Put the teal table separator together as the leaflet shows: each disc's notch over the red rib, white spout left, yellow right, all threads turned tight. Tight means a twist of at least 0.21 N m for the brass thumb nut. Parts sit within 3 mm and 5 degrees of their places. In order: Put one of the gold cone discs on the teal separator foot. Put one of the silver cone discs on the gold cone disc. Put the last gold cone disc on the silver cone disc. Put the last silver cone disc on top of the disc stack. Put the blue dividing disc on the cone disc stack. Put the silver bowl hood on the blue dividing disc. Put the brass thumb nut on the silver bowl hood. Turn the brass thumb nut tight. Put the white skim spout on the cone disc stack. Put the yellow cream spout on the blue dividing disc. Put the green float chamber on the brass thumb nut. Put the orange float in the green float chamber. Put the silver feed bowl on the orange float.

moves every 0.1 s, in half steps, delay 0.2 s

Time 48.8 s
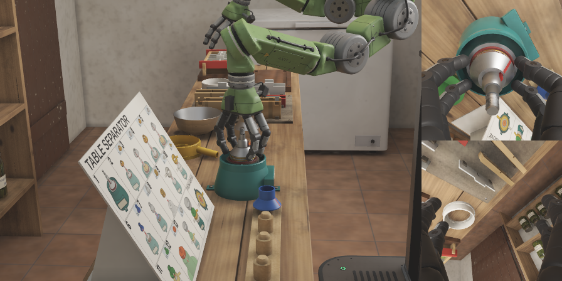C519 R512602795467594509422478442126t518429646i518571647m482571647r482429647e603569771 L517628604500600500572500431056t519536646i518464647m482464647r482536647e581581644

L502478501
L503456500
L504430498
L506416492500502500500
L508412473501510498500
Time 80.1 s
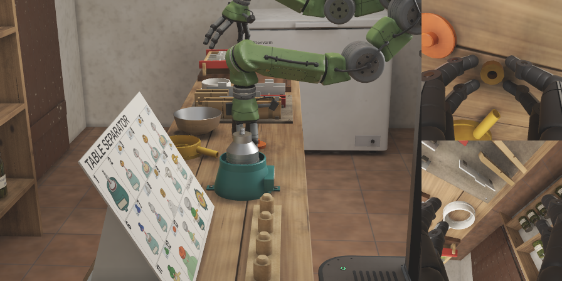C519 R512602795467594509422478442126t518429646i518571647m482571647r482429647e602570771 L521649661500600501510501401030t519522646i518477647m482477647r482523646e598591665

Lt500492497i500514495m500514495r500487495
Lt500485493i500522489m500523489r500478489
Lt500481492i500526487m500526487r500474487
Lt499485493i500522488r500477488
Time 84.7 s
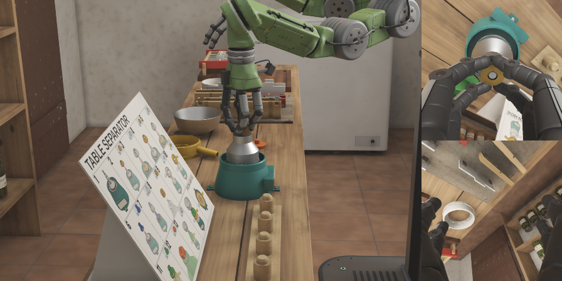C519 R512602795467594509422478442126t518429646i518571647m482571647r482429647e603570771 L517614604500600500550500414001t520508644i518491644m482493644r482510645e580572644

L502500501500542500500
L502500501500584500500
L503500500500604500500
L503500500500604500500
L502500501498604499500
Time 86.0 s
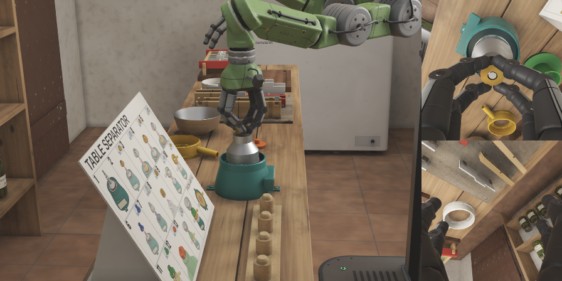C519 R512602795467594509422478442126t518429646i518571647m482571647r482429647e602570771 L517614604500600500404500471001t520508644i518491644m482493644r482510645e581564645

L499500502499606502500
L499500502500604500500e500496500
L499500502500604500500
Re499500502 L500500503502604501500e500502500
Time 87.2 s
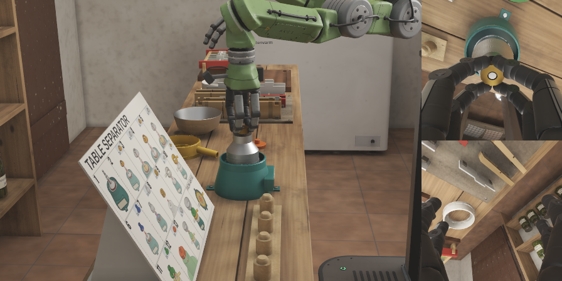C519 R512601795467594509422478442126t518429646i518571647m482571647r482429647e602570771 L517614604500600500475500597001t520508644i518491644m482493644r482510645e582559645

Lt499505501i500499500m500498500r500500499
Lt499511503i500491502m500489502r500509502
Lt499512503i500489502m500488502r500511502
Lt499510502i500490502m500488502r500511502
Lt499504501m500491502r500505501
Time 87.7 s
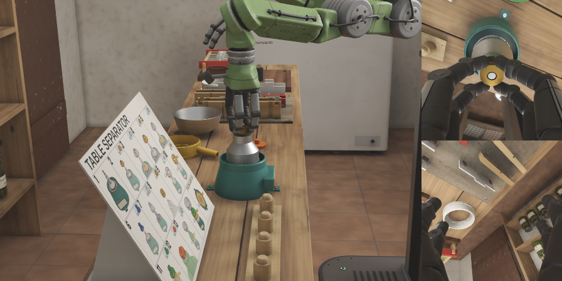C519 R512602795467594509422478442126t518429646i518571647m482571647r482429647e602570771 L517614604500600500475500597009t520512645i518488645m482489645r482512645e582559645

Lt499500500i500499500m500497501r500501500
L504498501500492500500m500501500
L504498501500456500500
L503498500500416500500
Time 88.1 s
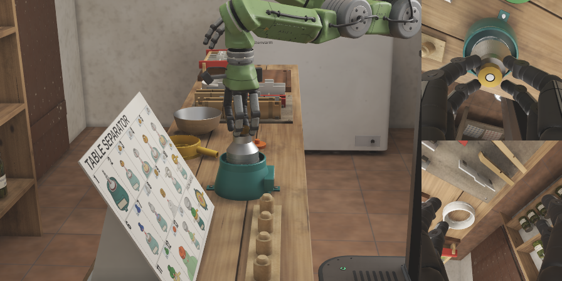C519 R512602795467594509422478442126t518429646i518571647m482571647r482429647e602570771 L516615605500600500475500597026t518521647i518479647m482477647r482521647e582559645

L502498501500394500500
L502498501500390500500m500501500
L502498501500390500500
L503498500500390500500
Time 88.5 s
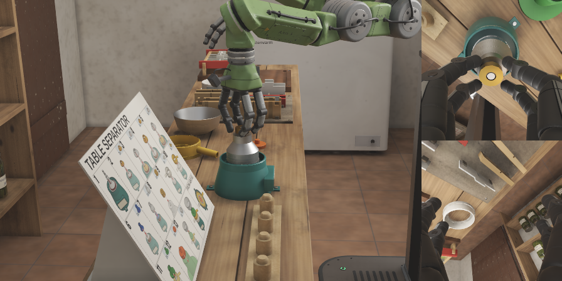C519 R512602795467594509422478442126t518429646i518571647m482571647r482429647e602570771 L517615604500600500431500573025t518520647i518479647m482479647r482521647e582562645

L502498501502390501500
L502498501500390500500
L502498501500390500500
L502498501500390500500
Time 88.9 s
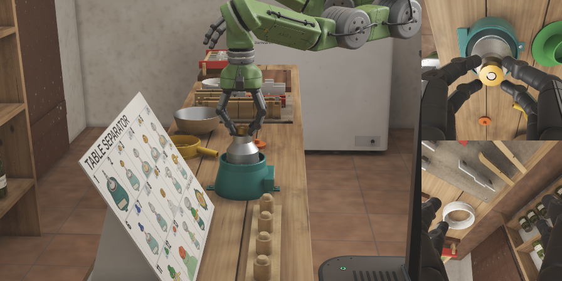C519 R512602795467594509422478442126t518429646i518571647m482571647r482429647e602570771 L517615604500600500400500501025t518520647i518479647m482480647r482521647e581566644

L503498500500390500500
L503498500500390500500
L502498501500388500500
L503498502501388498500
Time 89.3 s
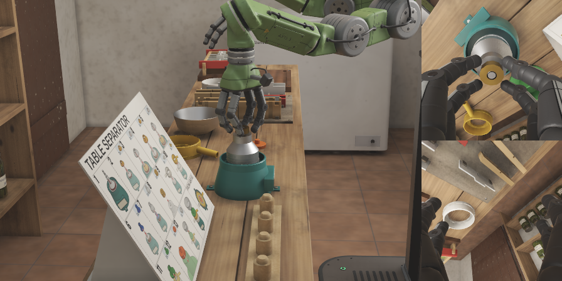C519 R512602795467594509422478442126t518429646i518571647m482571647r482429647e602570771 L517614604500600500429500429025t518520647i518479647m482480647r482521647e580571644

L502498501500390500500e497506498
L503498500500390500500
L503498502500390500500e498502499
L502498501500390500500e498500499
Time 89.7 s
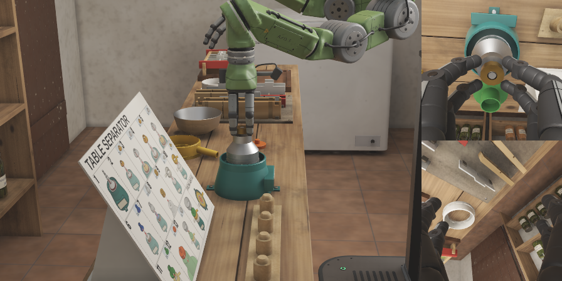C519 R512602795467594509422478442126t518429646i518571647m482571647r482429647e602570771 L517614604500600500502500400025t518520647i518479647m482480647r482521647e579574643

L502498501500390500500e498496499
L502500501502390501500e498500499
L502498501502390501500e498500499
L503498500500390500500e498500499
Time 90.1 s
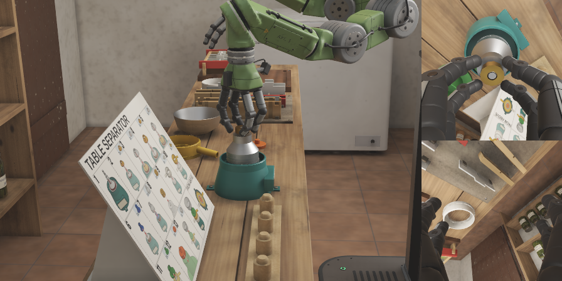C519 R512602795467594509422478442126t518429646i518571647m482571647r482429647e603570771 L517614604500600500573500432025t518520647i518479647m482480647r482521647e579574643

L503496500500390500500e498498499
L502498501500390500500
L503498502500390500500e496504499
Re500500500 L502498501500398500500e500496500
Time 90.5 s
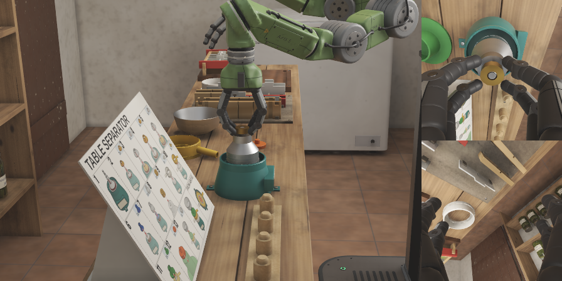C519 R512602795467594509422478442126t518429646i518571647m482571647r482429647e603570771 L517614604500600500600500505025t518520647i518479647m482480647r482521647e579574643

L502498501500434500500
L503498500500474500500
hold
Lt500496500i500503500m500503500r500497500
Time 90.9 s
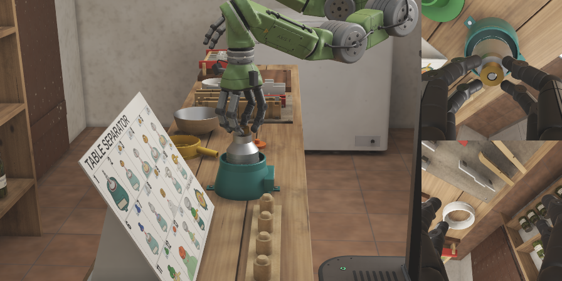C519 R512602795467594509422478442126t518429646i518571647m482571647r482429647e603570771 L517614604500600500575500566025t518520647i518479647m482480647r482521647e579574643

Lt500494500i500505500m500506500r500495500
Lt500494500i500505500
Lt500495500i500505500m500506500r500495500
Li500505500m500505500r500495500
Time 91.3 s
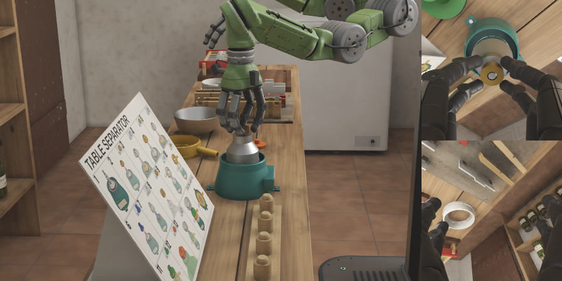C519 R512602795467594509422478442126t518429646i518571647m482571647r482429647e603570771 L517614604500600500574500568019t518517647i518482647m482482647r482518647e579574643

Lt500498499i500501499m500502499r500499499
Lt500493496i500509496m500510495r500491496
Lt500488494i500515493m500517492r500484493
L502498501500506500500t500486494i500518492m500520491r500482492
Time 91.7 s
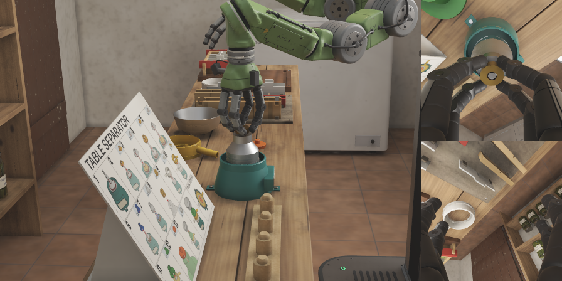C519 R512602795467594509422478442126t518429646i518571647m482571647r482429647e603570771 L517614604500600500574500567010t518513647i518487646m482486647r482514646e579574643

L502496501499542502500t500486494i500519491m500521490r500481491
L503496502499582502500i500519490m500520489r500480490
L503496502500602500500i500517491m500518490r500481491
L503496502500606500500i500516492m500517491r500482492
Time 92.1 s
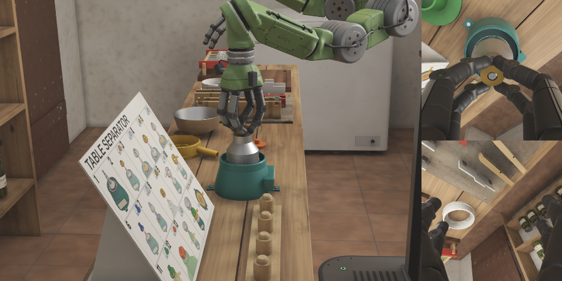C519 R512602795467594509422478442126t518429646i518571647m482571647r482429647e603570771 L517615604500600500586500551001t519508645i518491644m482491645r482511645e579574643

L503496502500608500500t499491496i500515493m500515493r500484493
L503496502500608500500t499492496i500513494m500514493r500486493
L502496501500608500500t499493497m500513494r500487494
L502496501499608502500t499494497i500511495m500512495r500488495
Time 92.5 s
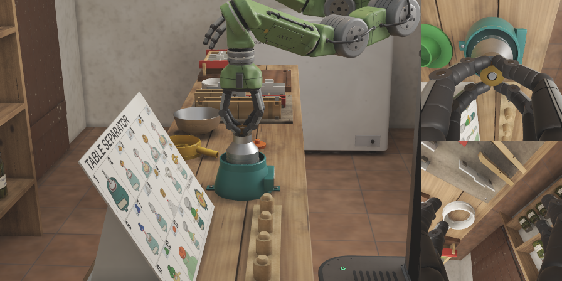C519 R512602795467594509422478442126t518429646i518571647m482571647r482429647e603570771 L517615604500600500597500477000t520507645i518491645m482491645r482511645e580571644

L502496501499606502500i500510495m500511495
L502496501500606500500t499494497r500489495
L502496501500608500500t499495497i500509496m500510495r500490495
L502496501500608500500
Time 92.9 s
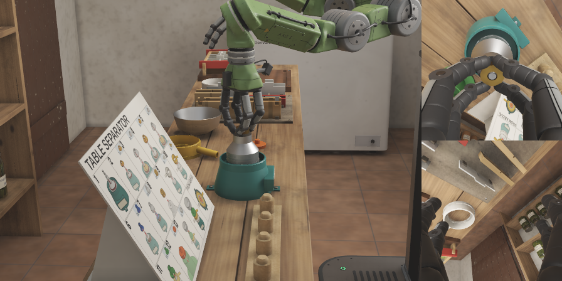C519 R512602795467594509422478442126t518429646i518571647m482571647r482429647e603570771 L517615604500600500554500416001t520508645i518491645m482491645r482511645e581568644

L502496501500608500500
L502496501499606502500t499493497i500512495m500513494r500487495
L502496501499606502500t499491496i500515493m500515493r500485493
L502496501500608500500t499490496m500516492r500484493
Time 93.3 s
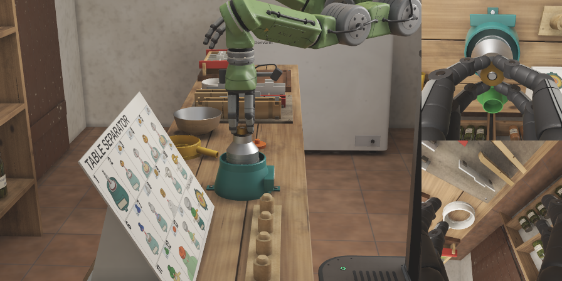C519 R512602795467594509422478442126t518429646i518571647m482571647r482429647e603570771 L517615604500600500479500402002t520508645i518490645m482491645r482511645e581564645

L500496500500608500500
L500496500500608500500t499492496i500514493m500514493r500485493e500494500
L502496501499606502500t499493496i500513494m500513493r500487494
L502496501499606502500t499495497i500511495m500511495r500489495e500500500
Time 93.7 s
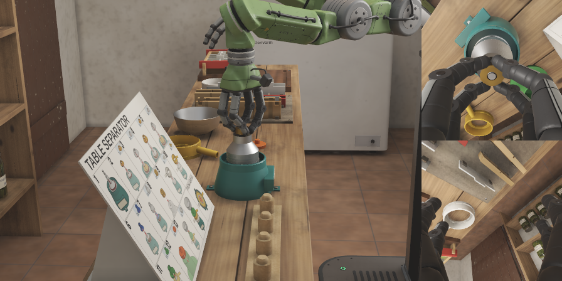C519 R512602795467594509422478442126t518429646i518571647m482571647r482429647e603570771 L517615604500600500416501445000t520507645i518490645m482491645r482510645e582560645

L502496501500608500500i500510495r500490495e498500499
L502496501500608500500e497502498
L502496501502606501500i500511495m500512494r500488495
Re497498500 L502496501502606501500t499493496i500513494m500513493r500487494e498502499
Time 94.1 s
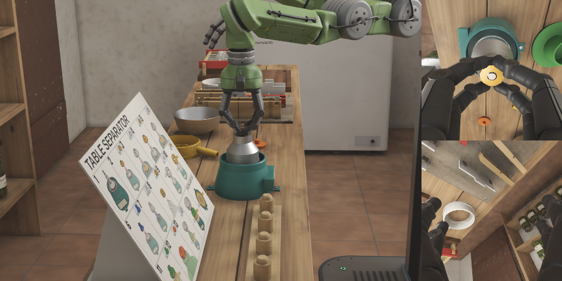C519 R512602795467594509422478442126t518429646i518571647m482571647r482429647e602570771 L517615604500600500402500520001t520507644i518490645m482491645r482511645e582560645

L500496503500608500500i500514494m500514493r500486494
L500496503499608502500t499492496e499496502
Re499498502 L500496503499608502500t499491496i500515493m500516492r500484493e500500500
L500496503500600500500i500516492m500517492r500484492
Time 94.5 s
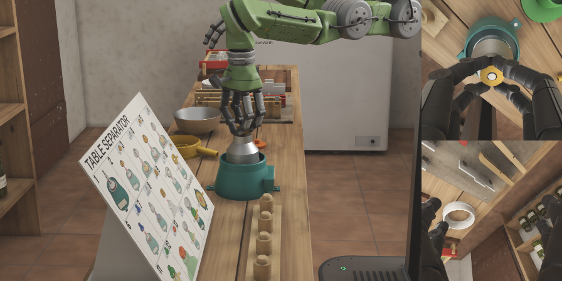C519 R512602795467594509422478442126t518429646i518571647m482571647r482429647e602570771 L517615604500600500443500582001t520507644i518490645m482491645r482510645e582560645

L500496503500564500500
Li500515493m500516492
Lt499492496m500515492r500485493
L502496501500500500500i500514493m500514493r500486493
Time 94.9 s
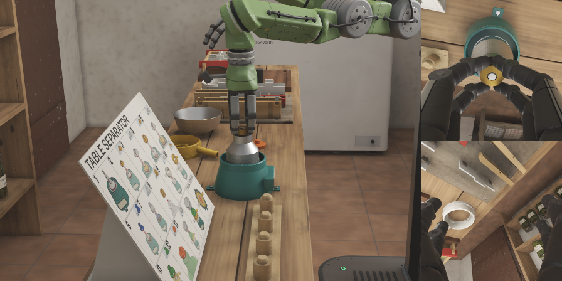C519 R512602795467594509422478442126t518429646i518571647m482571647r482429647e603570771 L517615604500600500497500600000t520507644i518491644m482491645r482510645e582559645

hold
Lt499493497i500513494r500487494
Lm500513494
Lt499498498i500507496m500508496r500492496
Lt499506501i500497500m500497500r500502500
Lt499512502i500490502m500490502r500508502
Lt499512502i500489502m500489502r500509502
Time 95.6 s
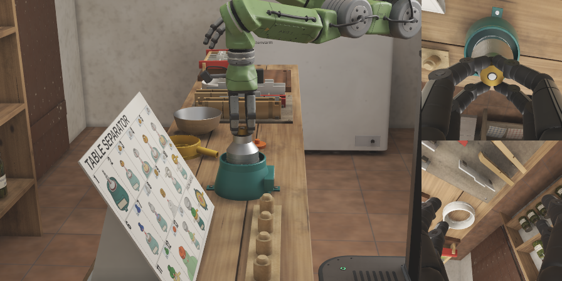C519 R512602795467594509422478442126t518429646i518571647m482571647r482429647e603570771 L517615604500600500498500600002t520508644i518490644m482491645r482511645e582559645

Lt499510502i500490503m500489502r500509502
Lt499503501i500496501m500494501r500504501
Lm500499500r500501500
L503498502500492500500t500498500i500501500
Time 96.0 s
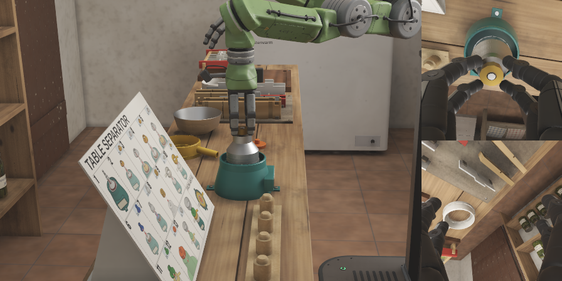C519 R512602795467594509422478442126t518429646i518571647m482571647r482429647e603570771 L517615604500600500498500600026t519521647i518479647m482480647r482520647e582559645

L503498502500456500500
L502498501500418500500i500501500
L502498501500398500500
L503498500500394500500
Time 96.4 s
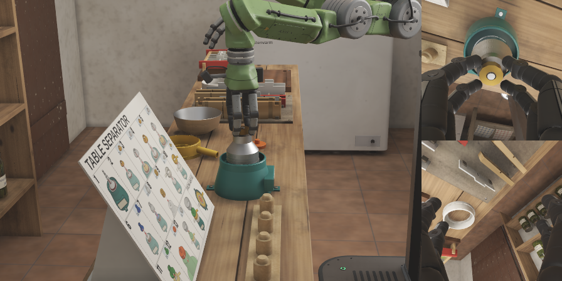C519 R512602795467594509422478442126t518429646i518571647m482571647r482429647e603570771 L517615604500600500477500597024t518520647i518480647m482479647r482520647e582560645

L502500501500392500500
L502498501500392500500
L502498501500392500500
L503498500500392500500
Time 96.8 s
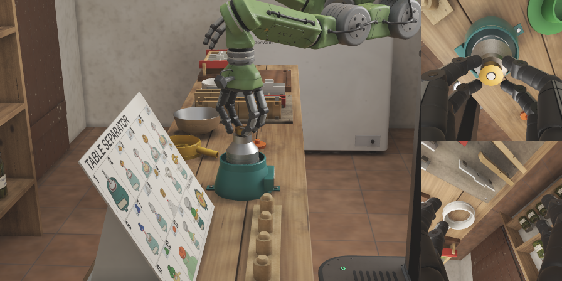C519 R512602795467594509422478442126t518429646i518571647m482571647r482429647e603570771 L517615604500600500416500554024t518520647i518480647m482479647r482520647e581564644

L504498501500392500500
L503498502500392500500
L502498501500392500500
L502498501500392500500
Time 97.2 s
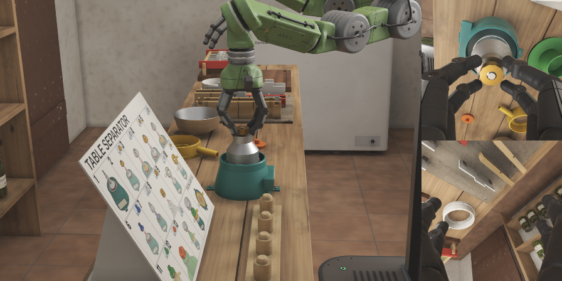C519 R512602795467594509422478442126t518429646i518571647m482571647r482429647e603570771 L517614604500600500402500479024t518520647i518480647m482479647r482520647e581568644

L502498501500394500500
L502500501500394500500
L502498501500392500500
L502498501500392500500e495504496
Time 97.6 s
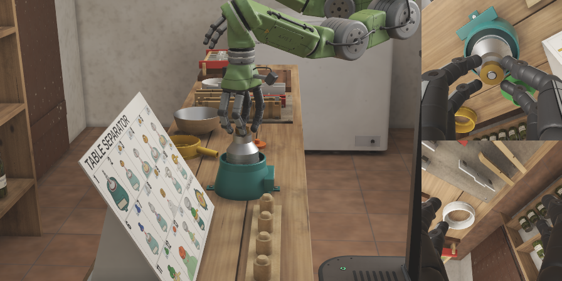C519 R512602795467594509422478442126t518429646i518571647m482571647r482429647e603570771 L517615604500600500445500416024t518520647i518480647m482479647r482520647e580572644

L502498501501392498500
L503498502501394498500e497500498
L503498500500392500500e498500499
L503498500500392500500e500498500
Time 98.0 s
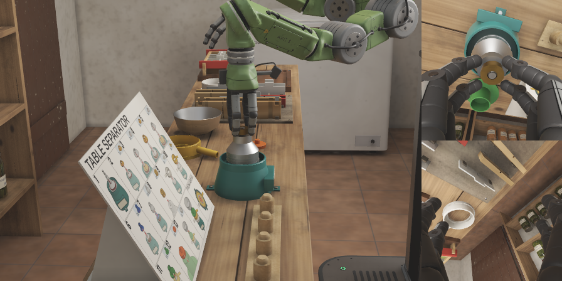C519 R512602795467594509422478442126t518429646i518571647m482571647r482429647e603569771 L517615604500600500521500402024t518520647i518480647m482479647r482520647e579574643

L503500500500392500500e498500499
L502498501500394500500e498500499
L502498501500392500500e498498499
L502498501500392500500e500500500
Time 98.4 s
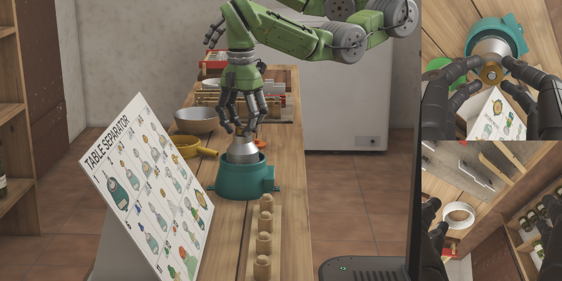C519 R512602795467594509422478442126t518429646i518571647m482571647r482429647e603569771 L517615604500600500583500445024t518520647i518480647m482479647r482520647e579575643

L502498501500392500500e500502500
L502498501500392500500e498502499
L502498501500392500500e500500500
L504498501500400500500e502500501
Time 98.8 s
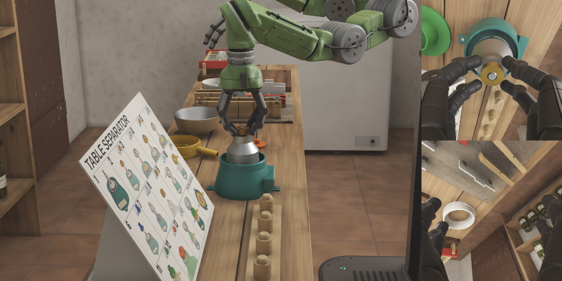C519 R512602795467594509422478442126t518429646i518571647m482571647r482429647e603569771 L517615604500600500598500519024t518520647i518480647m482479647r482520647e579575643

L504498501500436500500
hold
L502498501499496502500
Lt500496500i500504500m500503500r500497500
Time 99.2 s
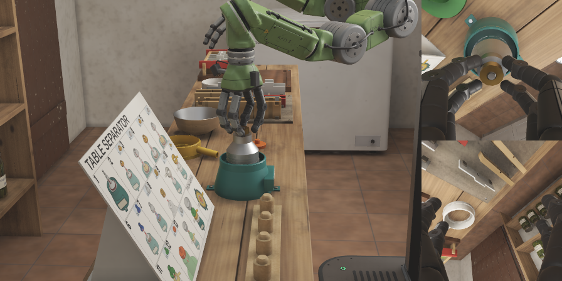C519 R512602795467594509422478442126t518429646i518571647m482571647r482429647e603569771 L517615604500600500572499570024t518520647i518480647m482479647r482520647e579575643

Lt500494500i500506500m500505500r500495500
Lt500494500i500506500m500505500r500495500
Lt500495500i500506500m500505500r500495500
Lm500505500r500495500
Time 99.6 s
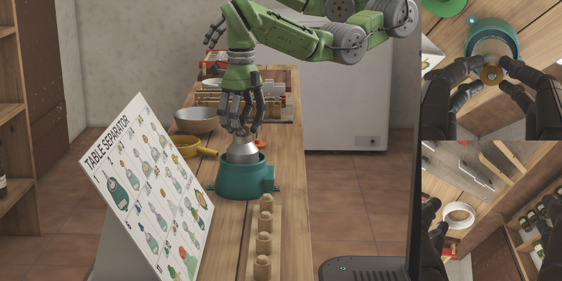C519 R512602795467594509422478442126t518429646i518571647m482571647r482429647e603569771 L517615604500600500571500570016t518515647i518484647m482483647r482517647e579575643

Lt500494497i500508496m500508497r500492497
L502498501500508500500t500488494i500517492m500516493r500484493
L502498501500544500500t500487494i500518491m500518491r500481491
L502498501500582500500t500490496i500513494m500515493r500485493
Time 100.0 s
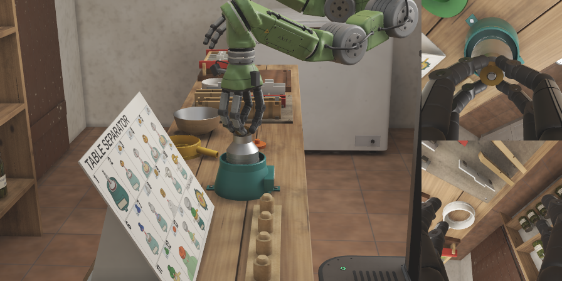C519 R512602795467594509422478442126t518429646i518571647m482571647r482429647e603569771 L517615604500600500572500570006t518511646i518489646m482487646r482513646e579575643

L502496501500602500500i500513494m500513494
L502496501500606500500i500512495m500512495r500487494
L502496501500608500500t499493497i500511496m500510496r500488495
L502496501499608502500i500510496m500509496r500489495
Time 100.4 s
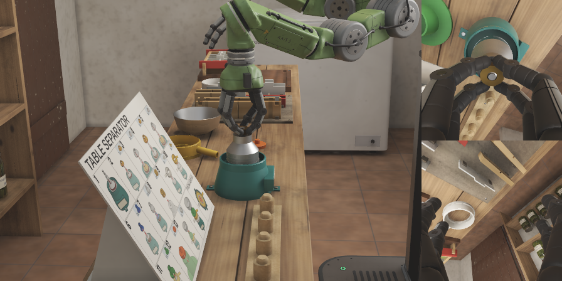C519 R512602795467594509422478442126t518429646i518571647m482571647r482429647e603569771 L517615604500600500598500519001t519508645i518491645m482490645r482511645e580573644

L502496501499608502500t499494497i500509496m500508496r500490496
L502496501500608500500t499495498i500508497m500507497r500491497
L502496501500608500500r500492497
L502496501499608502500
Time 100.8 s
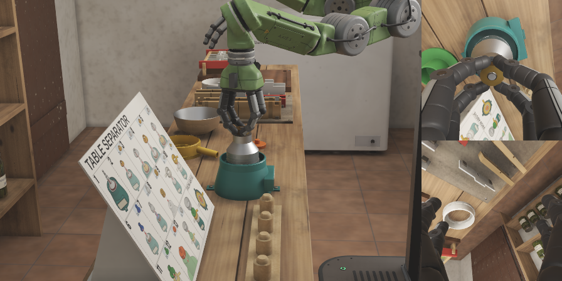C519 R512602795467594509422478442126t518429646i518571647m482571647r482429647e603569771 L517615604500600500583500444002t519508645i518491645m482490645r482511645e581570644

L502498501499608502500t499496498i500507497m500506498r500493497
L502498501500608500500m500505498
L502498501500608500500i500506498r500494498
L502498501499608502500t499497499m500504498
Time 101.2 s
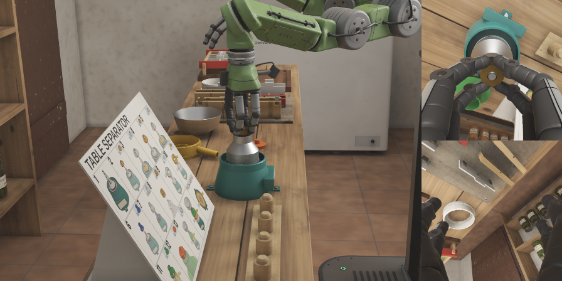C519 R512602795467594509422478442126t518429646i518571647m482571647r482429647e603569771 L517615604500600500519500402002t519509646i518491645m482490645r482511646e581566644

L502496501499608502500m500505498
L502498501500608500500
L502498501500608500500t499496499
L502498501500608500500
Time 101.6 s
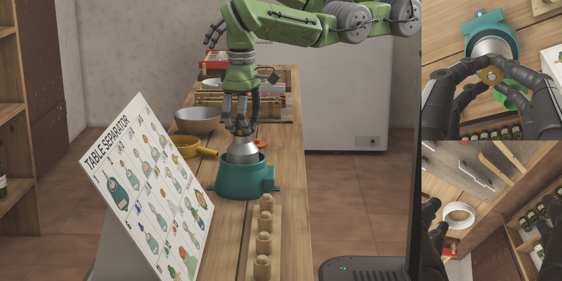C519 R512602795467594509422478442126t518429646i518571647m482571647r482429647e603569771 L517615604500600500445500417003t519509646i518490646m482489646r482511646e582563645

L502498501499608502500t499497499i500506498m500505498r500495498e500496500
L502498501500608500500t499498499i500504499m500503499r500496499e500502500
L502498501500608500500t499499499i500503499m500502499r500498499e498504499
L500498503502608501500t499499500i500502500m500501500r500498500
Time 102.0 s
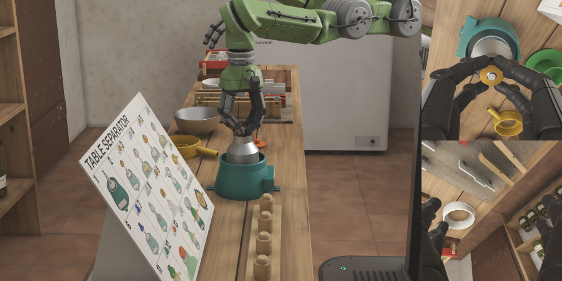C519 R512602795467594509422478442126t518429646i518571647m482571647r482429647e603569771 L517615604500600500402500480003t519509646i518490646m482489646r482511646e582560645

L502498501502608501500t499500500m500501500r500499500
L502498501500608500500
L502498501499608502500i500502499
L502498501500608500500t499501500m500501500
